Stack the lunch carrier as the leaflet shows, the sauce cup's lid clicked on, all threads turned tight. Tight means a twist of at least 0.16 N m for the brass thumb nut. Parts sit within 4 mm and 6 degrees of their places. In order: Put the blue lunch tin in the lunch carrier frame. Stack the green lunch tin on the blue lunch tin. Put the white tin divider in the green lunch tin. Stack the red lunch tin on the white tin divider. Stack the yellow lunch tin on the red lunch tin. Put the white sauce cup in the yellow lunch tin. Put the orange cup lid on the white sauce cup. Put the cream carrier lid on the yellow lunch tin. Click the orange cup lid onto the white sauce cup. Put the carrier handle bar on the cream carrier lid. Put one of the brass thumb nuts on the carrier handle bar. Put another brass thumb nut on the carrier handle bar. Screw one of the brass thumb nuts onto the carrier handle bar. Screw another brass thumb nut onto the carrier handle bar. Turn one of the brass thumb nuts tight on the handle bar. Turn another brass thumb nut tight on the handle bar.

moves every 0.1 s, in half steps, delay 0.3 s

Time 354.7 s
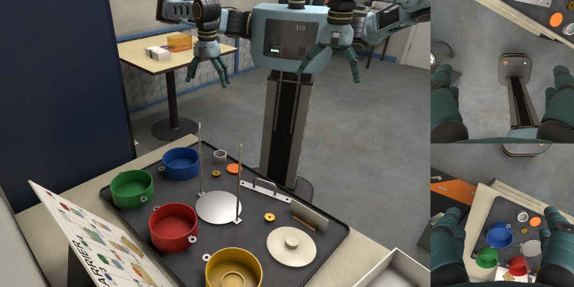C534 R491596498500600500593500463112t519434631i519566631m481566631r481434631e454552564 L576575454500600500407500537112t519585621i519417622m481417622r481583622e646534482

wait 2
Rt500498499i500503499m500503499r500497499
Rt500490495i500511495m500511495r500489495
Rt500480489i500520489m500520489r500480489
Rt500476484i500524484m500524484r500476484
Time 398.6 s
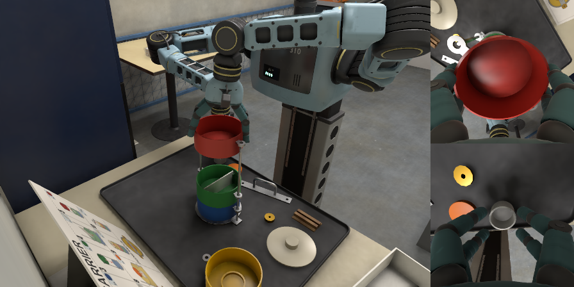C534 R502646465500600500438500578041t519472631i519528631m481529631r481472631e451575520 L500595408489599496401489502112t519566630i519435630m481436631r481566630e580532390

hold
L503518501i501530506m501525506r501466506
L503542501i501530506m501526506r501467506
L503566501i501530506m501526506r501467506e485516495
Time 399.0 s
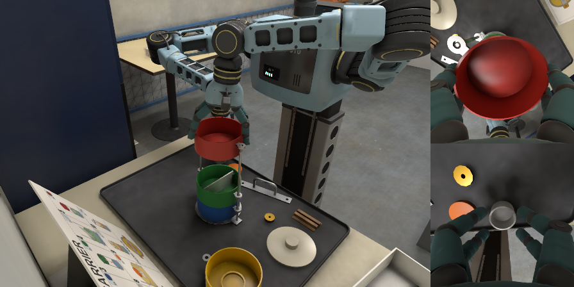C534 R502646465500600500438500578041t519472631i519528631m481529631r481472631e451575520 L500596408489599496401489502112t519566630i519435630m481436631r481566630e580532390

L501582502i501530506m501526506r501467506
L503596501t499477505i501530506m501526505r501468505
L503596501i501530505m501526505r501467505
L503584501i501530505m501526505r501468505
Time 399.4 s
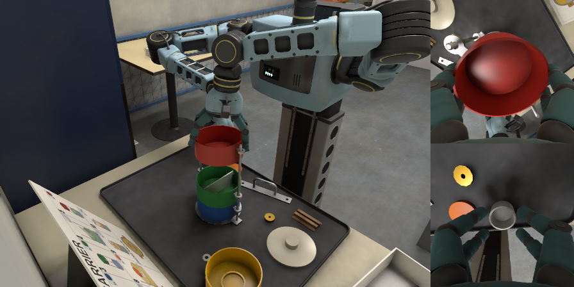C534 R502645465500600500438500578041t519472631i519528631m481529631r481472631e451575520 L500604408489599496401489502112t519565630i519435630m481435631r481565631e578534389

L503568501t499483504i501523505m501519504r501476505
L503542501t500494502i500507503m500506502r500492503
L503522501t500501500i500499500m500499500r500501500
Lt500503500i500497500m500497500r500503499
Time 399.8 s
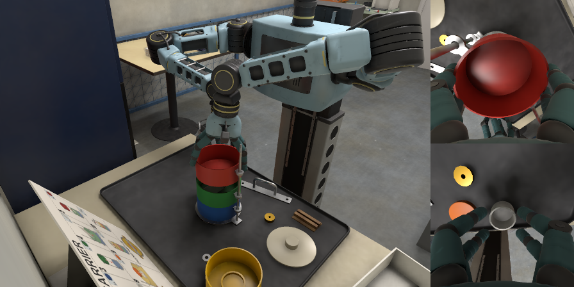C534 R502646465500600500438500578041t519472631i519528631m481529631r481472631e451575520 L500618408489599496401489502112t519565630i519435630m481435631r481565631e575539387

Lt500505499i500496499m500496499r500504498
Lt499505498i500495498m500495498r500505497
L503496501m500496498
L503478501t499501499i500499499m500498499r500501500
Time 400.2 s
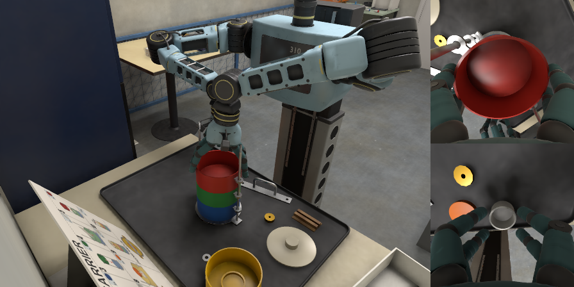C534 R502645465500600500438500578041t519472631i519528631m481529631r481472631e451575520 L500621408489599496401489502112t519571629i519430629m481431629r481570629e575540387

L503456501t500499500i500501500
L501424502m500501500
L501398502
L501380502r500499500e522460515
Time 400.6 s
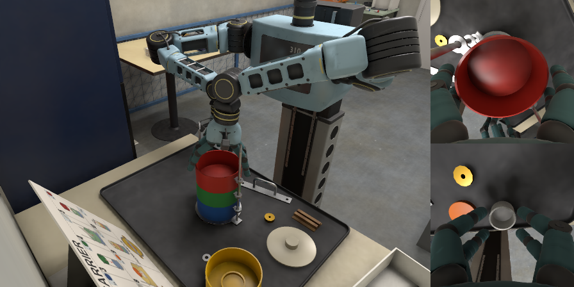C534 R502646465500600500438500578041t519472631i519528631m481529631r481472631e451575520 L500619408489599496401489502112t518572628i519428628m481428628r481572628e575539387

L503372501e521458518
L503380501e516462520
L503396501
L503430501
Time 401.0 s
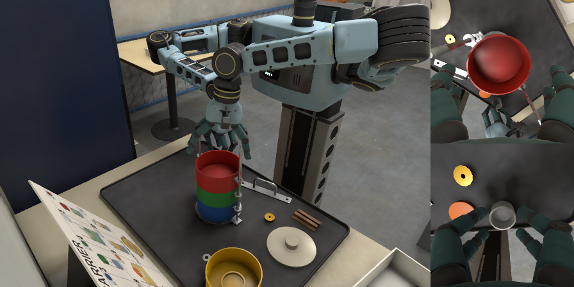C534 R502646465500600500438500578041t519472631i519528631m481529631r481472631e451575520 L500602408489599496401489502112t519572628i519429628m481429628r481571628e579533389

hold
L503484501
hold
hold
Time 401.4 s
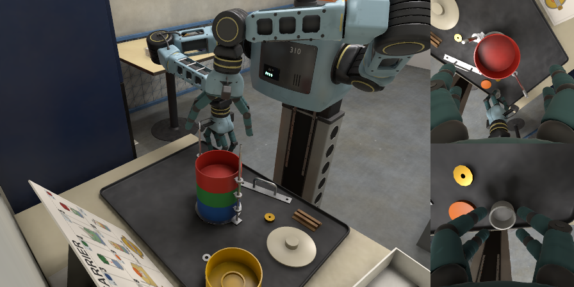C534 R502645465500600500438500578041t519472631i519528631m481529631r481472631e451575520 L500589408489599496401489502112t519572628i519429628m481429628r481571628e581529391

hold
L503512484m500499500r500501500
L506526464501498497500
L510548433501494497500
L512564411502492495500
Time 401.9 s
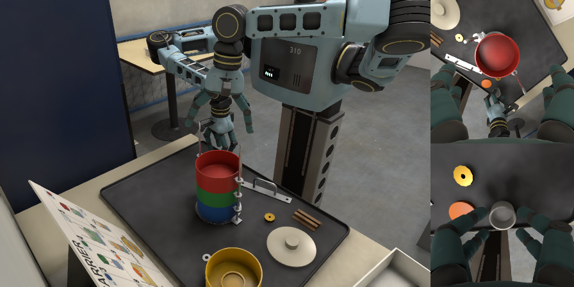C534 R502645465500600500438500578041t519472631i519528631m481529631r481472631e451575520 L500588408489599496401489502112t519572628i519429628m481429628r481571628e581529391

L516576392502490495500
L518580385502490495500
L519584381501490496500
L519584381501490496500
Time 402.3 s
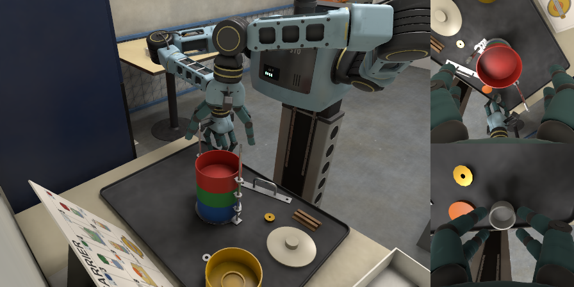C534 R502646465500600500438500578041t519472631i519528631m481529631r481472631e451575520 L501595398491600497400491499112t519572628i519429628m481428628r481572628e582535387

L517586381501490496500e489548481
L516586379500490494500
L517588381500490494500
L516592386500490494500
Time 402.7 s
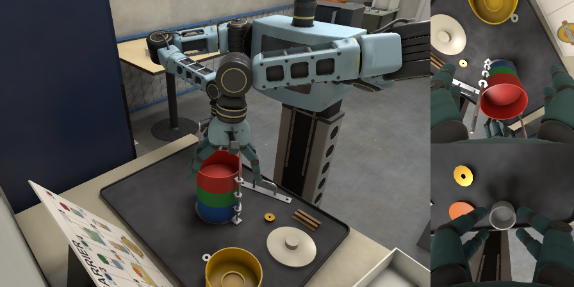C534 R502645465500600500438500578041t519472631i519528631m481529631r481472631e451575520 L504608379494600499400494494112t519572628i519429628m481428628r481572628e583543383

L516598392501490496500
L514602404501490496500
L510598428499492496500
L507588455499494498500
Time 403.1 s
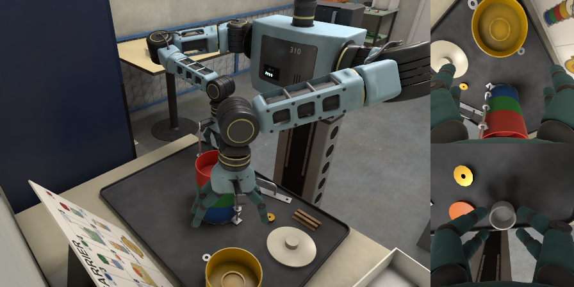C534 R502645465500600500438500578041t519472631i519528631m481529631r481472631e451575520 L506623361498600500401498488112t519572628i519429628m481428628r481572628e579552381

L503560480
hold
hold
hold
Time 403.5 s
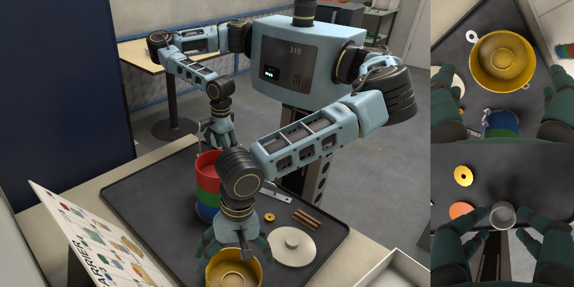C534 R502646465500600500438500578041t519472631i519528631m481529631r481472631e451575520 L508638349500600501401500484112t519572628i519429628m481428628r481572628e574561381

hold
hold
hold
L502512506
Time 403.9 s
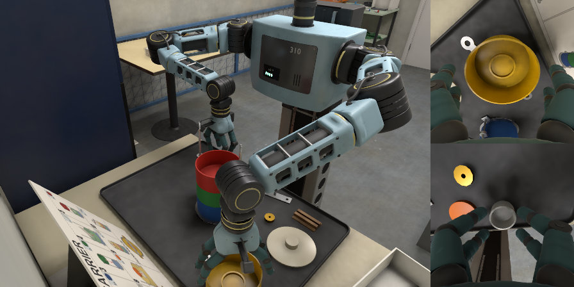C534 R502645465500600500438500578041t519472631i519528631m481529631r481472631e451575520 L508640349500600500401500484112t519572628i519429628m481428628r481572628e574562381

L502526506499498498500
L502536506
L501538504
L501534504
L503528503t500494503i500505503m500507503r500492503
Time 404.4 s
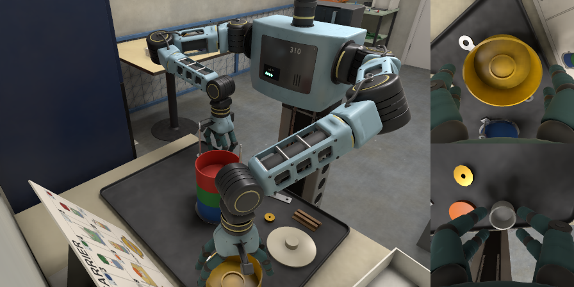C534 R502645465500600500438500578041t519472631i519528631m481529631r481472631e451575520 L508644349500600500401500483112t519572628i519429628m481428628r481572628e573564381

L503520501t500488503i500511503m500513503r500486503
Lt500488502i500511502m500513502r500490502
L503510501t500498501i500506503m500507503r500494503
Lt500491504i500519506m500519506r500482506
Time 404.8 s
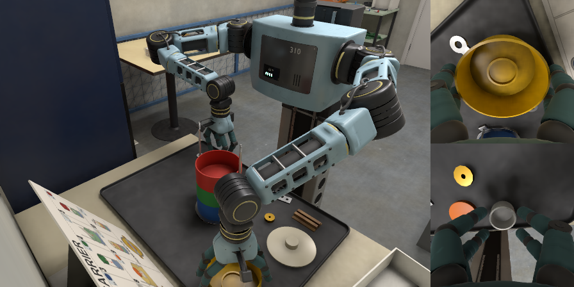C534 R502645465500600500438500578041t519472631i519528631m481529631r481472631e451575520 L508648349500600500401500483112t519568630i519431629m481431629r481568629e572566381

Lt500482506i500532508m500532508r500469508
Lt500479506i500534507m500534507r500466507
L501506502
L501502502
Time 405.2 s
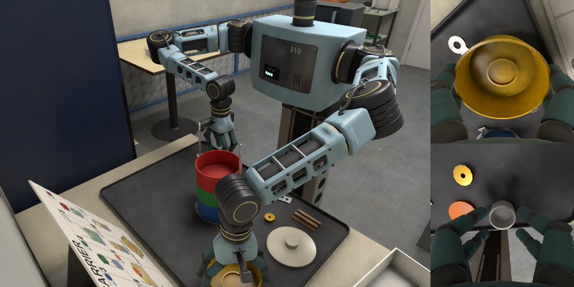C534 R502645465500600500438500578041t519472631i519528631m481529631r481472631e451575520 L508648349500600500401500483112t519567630i519433630m481433630r481567630e572567381

L501484502t499481505
L503460501
L501422502500502500500
L503388503500504500500e517442500
L502364506501506502500e516434503
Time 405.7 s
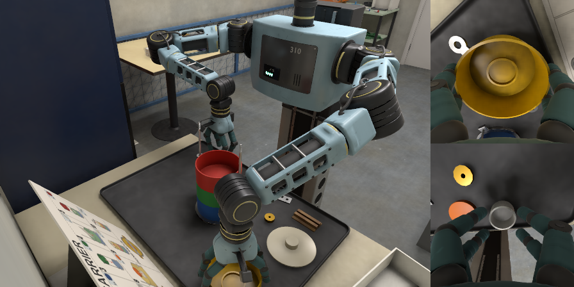C534 R502646465500600500438500578041t519472631i519528631m481529631r481472631e451575520 L508648349501600500401501483112t519566630i519434630m481434630r481567630e573566381

L501354504500506500500
L501350504500506500500
L502350506500508500500
L500350517500508500500
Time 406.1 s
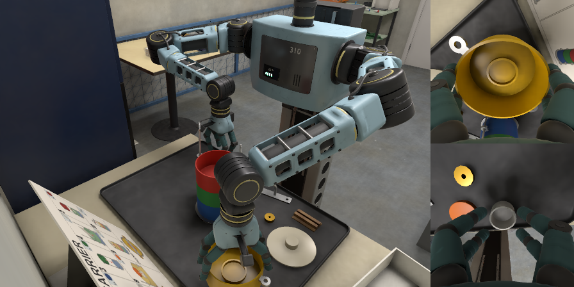C534 R502645465500600500438500578041t519472631i519528631m481529631r481472631e451575520 L508631349500600500401500485112t519566630i519434630m481434630r481567630e576556381

L500352530500508500500
L497358550500506500500
L493368570500506500500
L490384591502506499500
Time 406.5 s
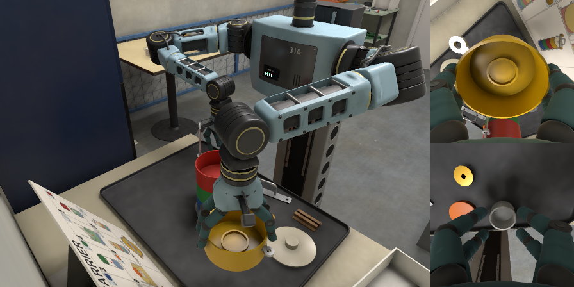C534 R502645465500600500438500578041t519472631i519528631m481529631r481472631e451575520 L508608350500600500401500489112t519566630i519434630m481434630r481567630e578547383

L488400608502506499500e501444527
L485422624502508499500
L485438637500508500500
L484456644500508500500
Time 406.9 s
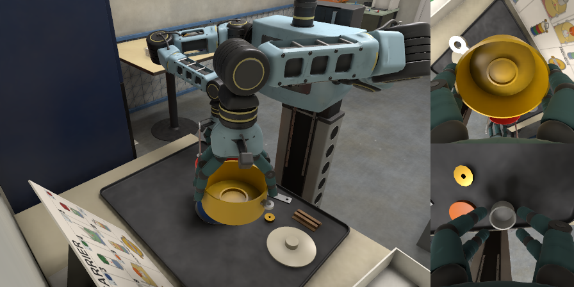C534 R502645465500600500438500578041t519472631i519528631m481529631r481472631e451575520 L506588361499600499400499492112t519566630i519434630m481434630r481567630e579538386

L484468646
L483484648502506499500
L484502646502506499500
L486536626502508499500e475488520
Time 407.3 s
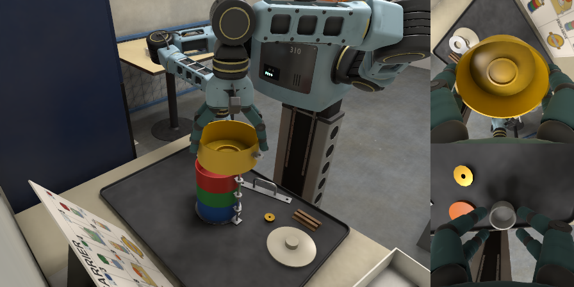C534 R502645465500600500438500578041t519472631i519528631m481529631r481472631e451575520 L504579381499600499400499496112t519566630i519434630m481434630r481567630e580531390

L492568601e476502511
L495582563e481512500
L500580534
L501556515
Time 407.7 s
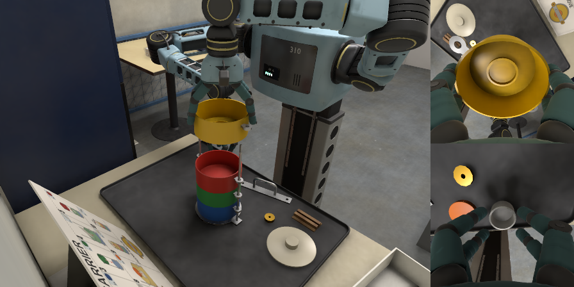C534 R502645465500600500438500578041t519472631i519528631m481529631r481472631e451575520 L501580402500600499400500500112t519566630i519434630m481434630r481567630e577528393

hold
hold
hold
hold
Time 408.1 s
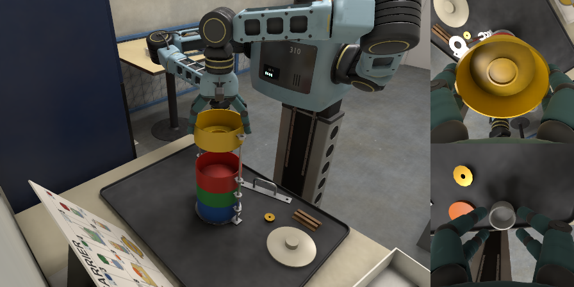C534 R502646465500600500438500578041t519472631i519528631m481529631r481472631e451575520 L500591408500600499400500501112t519566630i519434630m481434630r481567630e575530393

hold
L502500499502500499500
L500502500
L500506500i501532506m501533506r501467506
L501512502
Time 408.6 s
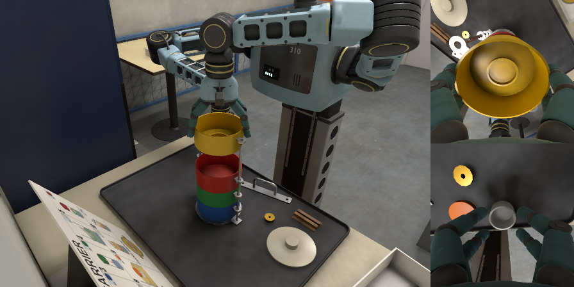C534 R502646465500600500438500578041t519472631i519528631m481529631r481472631e451575520 L500592408500600500400500501112t519566630i519434630m481434630r481567630e575531392

L503516501
L503516501
L503512501
hold
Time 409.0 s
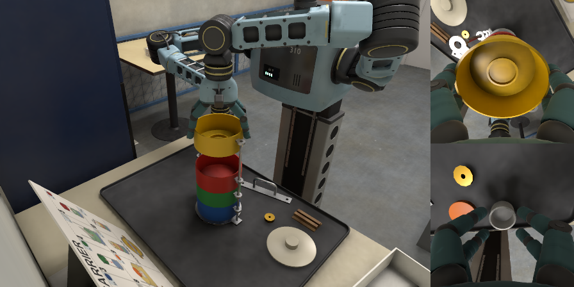C534 R502646465500600500438500578041t519472631i519528631m481529631r481472631e451575520 L500594408500600500400500501112t519566630i519434630m481434630r481567630e575531392

hold
hold
hold
L503512501
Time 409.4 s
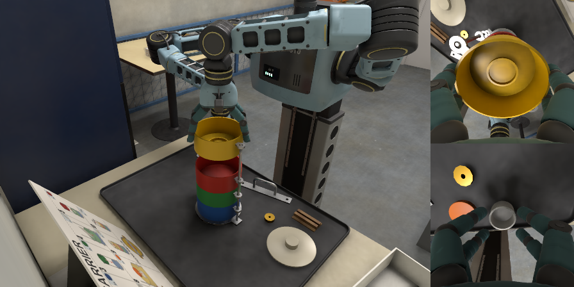C534 R502646465500600500438500578041t519472631i519528631m481529631r481472631e451575520 L500596408500600500400500501112t519566630i519434630m481434630r481567630e574532392

L503530501
L503550501
L503560501
L503558501
L503548501t499486504i501523506m501525506r501475506
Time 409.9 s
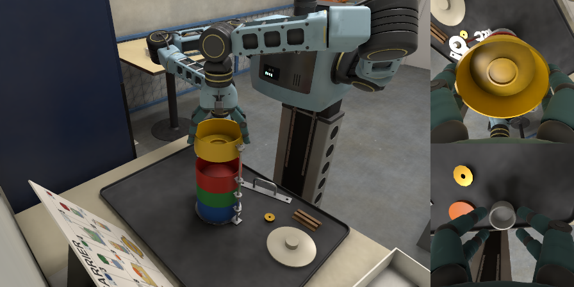C534 R502645465500600500438500578041t519472631i519528631m481529631r481472631e451575520 L500600408500600500400500501112t519566630i519434630m481434630r481567630e574533391

L503530501t500495502i500508503m500508503r500492503
Lt500501500i500499500m500499500r500501500
Lt500503499i500498499m500497499r500503499
Lt500504498i500496498m500496498r500504498
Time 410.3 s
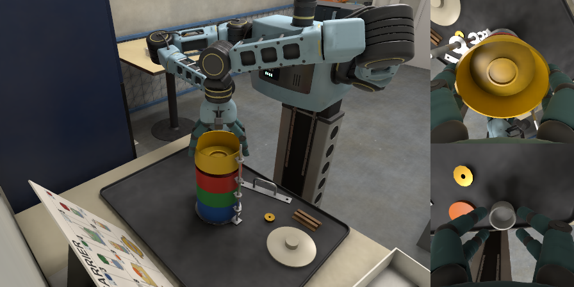C534 R502646465500600500438500578041t519472631i519528631m481529631r481472631e451575520 L500607408500600501400500501112t519566630i519433630m481433630r481567630e573536390

Lt500504498i500496498m500496498r500504498
L503496501m500498499
L503480501t499501500i500499500m500500501r500501500
L503458501t499499501i500501501m500501501r500499501
L503430501i500502501r500498501e507474512
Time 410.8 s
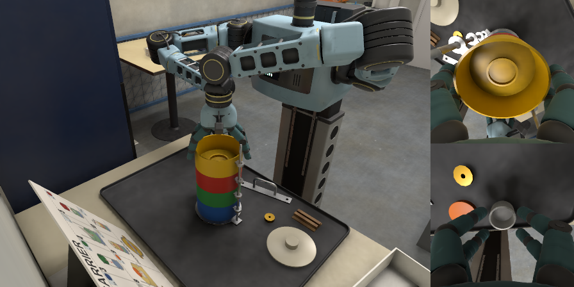C534 R502646465500600500438500578041t519472631i519528631m481529631r481472631e451575520 L500609408500600500400500501112t519572628i519428628m481428628r481572628e573537390

L503410501m500501500
L501404502
L501412502
L503438501
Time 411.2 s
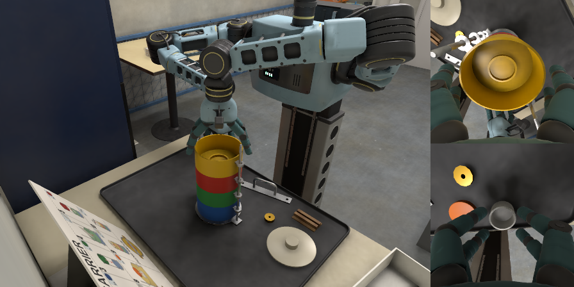C534 R502646465500600500438500578041t519472631i519528631m481529631r481472631e451575520 L500602408500600500400500501112t518571628i519428628m481428628r481572628e574533391

L503464501
hold
hold
hold
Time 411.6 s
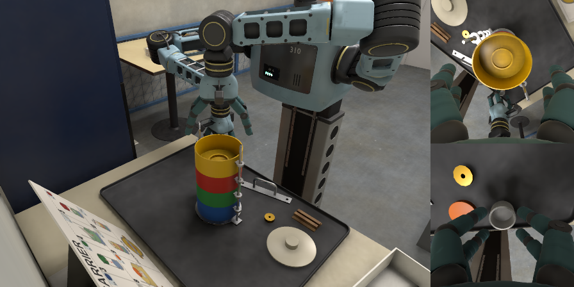C534 R502646465500600500438500578041t519472631i519528631m481529631r481472631e451575520 L500589408500600500400500501112t518571628i519429628m481429628r481571628e575530393

hold
R503510501 L517490489t500487503i500512503m500512503r500487503
R503522503 L537482474
R503528503 L566480453i500510502m500509502r500490502
R503528501t500506500i500494500m500494500r500506500 L591482433t500488500i500513500m500514500r500487500
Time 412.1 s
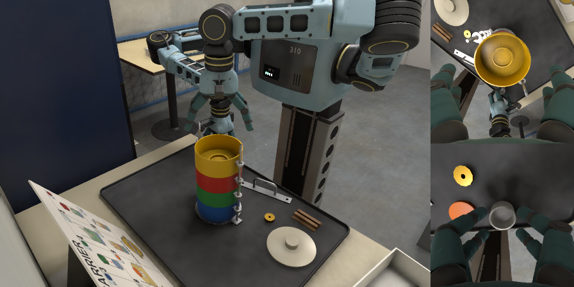C534 R502646465500600500438500578041t519472631i519528631m481529631r481472631e451575520 L500588408500600500400500501112t518571629i519429629m481429628r481571629e576530393

R502520499t500512500i500488500m500488500r500512500 L609488420t500489500i500512500m500513500r500488500e609512465
R503512501t500512500i500488500m500488500r500512500 L620494414t500489500i500511500m500512500r500489500e618518468
R503506501t500512500i500488500m500487500r500512500 L624504413499502498500t500489500i500512500m500512500r500488500e620528474
Rt500503498i500495498m500495498r500504498e501496496 L624516413t500489500i500512500m500513500r500488500
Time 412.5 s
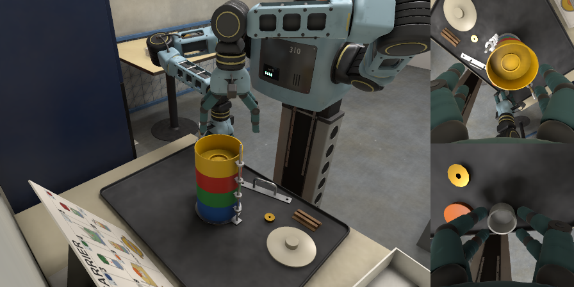C534 R502650465500600500438500578035t519475631i519526631m481526631r481475631e452577520 L510585400500600500400500501092t518554631i519445631m481445631r481555631e588530388

Rt500507496i500487494m500487494r500511495 L617538418t500489500i500512500m500512500r500488500
Rt500511494i500479491m500480491r500518492 L606564424t500489500i500512500m500512500r500488500
R501500502t500512495m500480492r500519492 L590592436t500488500i500512500m500512500r500488500
R501494502 L570616452t500488500i500512500m500512500r500488500e564580483
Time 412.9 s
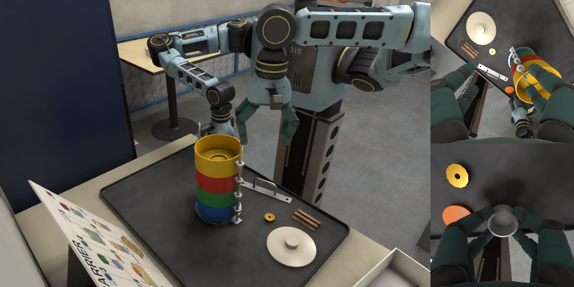C534 R502650465500600500437500578025t519481631i519521631m481521632r481480631e452577519 L531587385499600500400499501062t518538631i519460631m481461631r481539631e608536384

R501476502t499511496 L548634468t500498500i500502500m500502500r500498500
R500452500 L530644483t500495498i500508498m500508498r500492498
R500418494500498500500 L516648492498502501500t500496500i500505500m500505500r500495500e510564486
R500390487 L508650499498502501500t500495499i500506499m500506499r500494499
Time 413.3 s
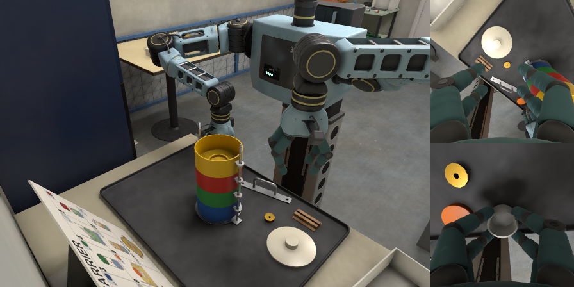C534 R502650465500600500437500578023t519482630i519521631m481520631r481481631e451577520 L543603376500600501400500501037t518526631i519472631m481473631r481527631e619548381

R499370473500496500500 L505650502t500492498i500512497m500511497r500488497e488558485
R500362460 L503646503t500498500i500503500m500503500r500497500e480552486
R499362445500494500500 L503630503t500495499i500509498m500508498r500491498
R500366430502494499500 L501606504t500504502i500496502m500496502r500505502
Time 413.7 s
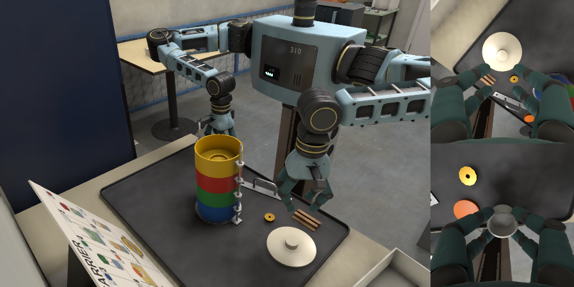C534 R502638464500600500437500578023t519482630i519521631m481520631r481481631e451570519 L545624374501600500400501502028t518522631i519477631m481478630r481522631e619557379

R500372417 L501570504t500504501m500495502
R500380406500494500500
R501388396
R501394389499494498500
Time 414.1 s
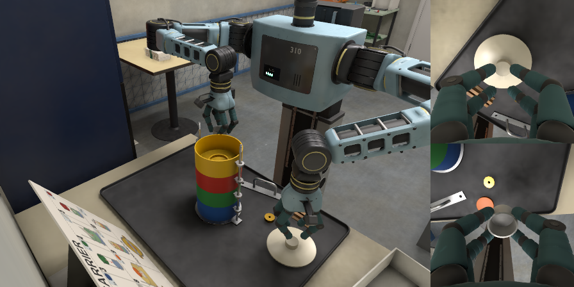C534 R501617455500600500435500576023t519482630i519521631m481520631r481481631e453561512 L545644374501600500400501502021t518519631i519482630m481482630r481518630e616563377

R499400386 L501500502i500499500
R498404382499496498500
R499410379498496501500
R498422377498494501500
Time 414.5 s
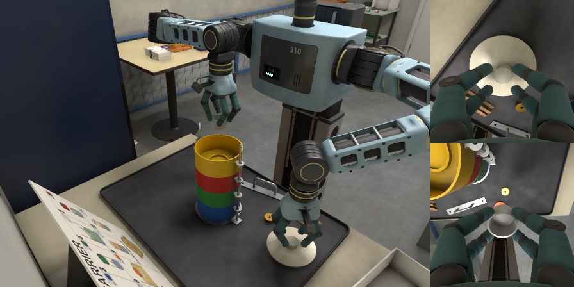C534 R501599438500600501433499574023t519482630i519521631m481520631r481481631e459553499 L545647374500600500400500502028t518522631i519479631m481478631r481522631e616563377

R499464386
R498514401496496501500
R497570433
R498606465496498501500
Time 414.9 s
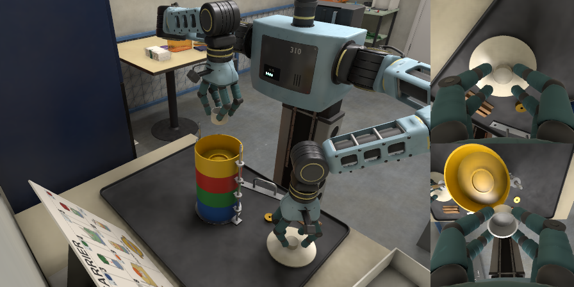C534 R501586419501600501431500573023t519482630i519520631m481520631r481481631e471548485 L545647374500600500400500502028t518522631i519478631m481478631r481522631e616563377

R498612488
R499598498
R501564502
hold
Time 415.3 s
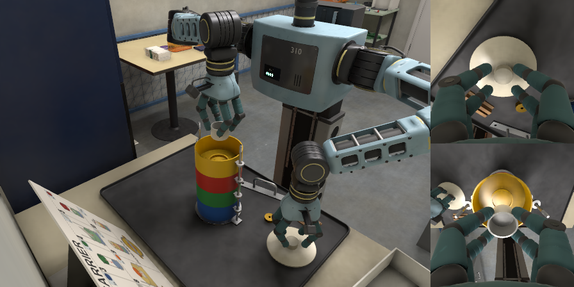C534 R501596408501600501430500572023t519482630i519520631m481520631r481481631e475554479 L545647374500600500400500502028t518522631i519478631m481478631r481522631e616563377

hold
hold
hold
hold
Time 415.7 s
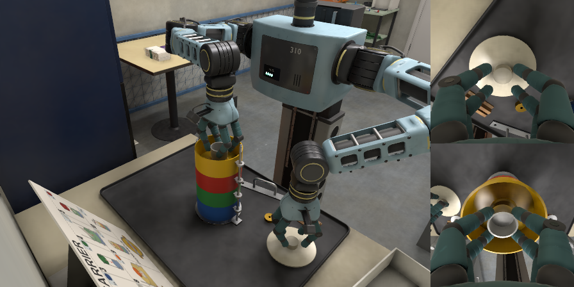C534 R501606408500600500430500571023t519482630i519521631m481520631r481481631e474557479 L545647374500600500400500502028t518522631i519478631m481478631r481522631e616563377

hold
hold
R499500504 L499498503
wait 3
R499498504
hold
hold
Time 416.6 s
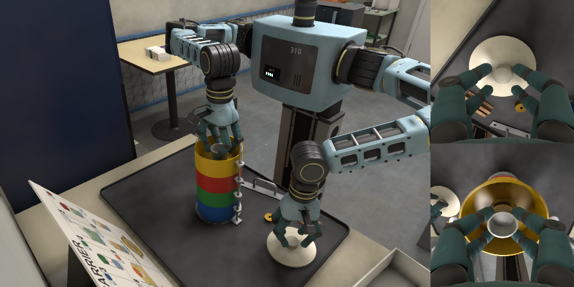C534 R500606408500600500430500571023t519482630i519521631m481520631r481481631e473557479 L545647374500600500400500502028t518522631i519478631m481478631r481522631e616563377

R499500504t499510497i501480492m501481493r501518493
R499502503501500502500
R499508503
R499514503
R499518504
R499518504t499508498i501485495m501486495r501514495
Rt500503500i500495499m500495499r500505499
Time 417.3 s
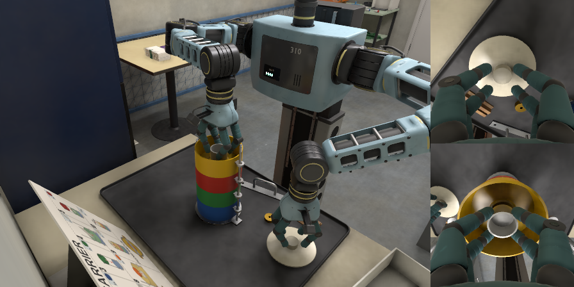C534 R500607408500600500430499571023t519481630i519520631m481520631r481481631e473558479 L545647374500600500400500502028t518522631i519478631m481478631r481522631e616563377

Rt500499500i500501500m500501500r500499500
Rt500497500i500503500m500503500r500497500
Rt500495500i500505500m500505500r500496500
Rt500493500i500506500m500506500r500494500
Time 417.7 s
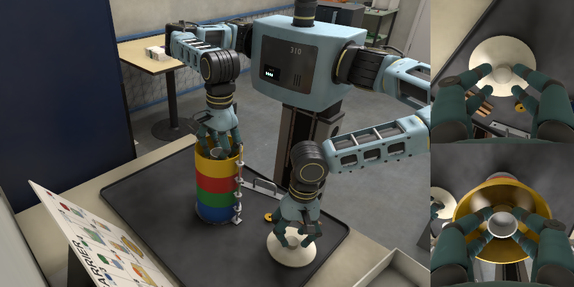C534 R500610408499600500430499571025t519480631i519522631m481521631r481479631e473559479 L545647374500600500400500502028t518522631i519478631m481478631r481522631e616563377

hold
Ri500502500
Rm500501500
hold
